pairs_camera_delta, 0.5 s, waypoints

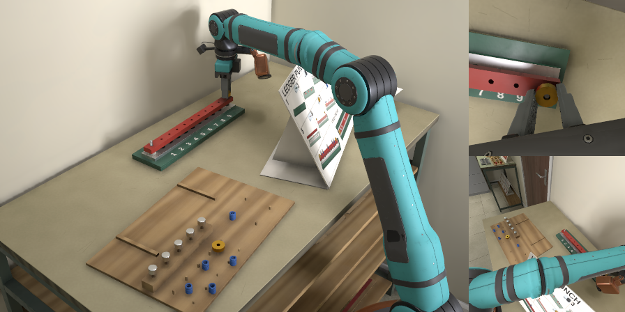R -26 -206 1770, 0 83 55, 21 -54 81, 27. Base. Camera 878, 0 -83 -55

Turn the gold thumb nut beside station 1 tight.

position x=+0 y=+0 z=+0 rotation rx=-0.3 ry=-55.5 rz=-36.7 grip=+11 | base forward=+0 left=+0 turn_left=+0.0
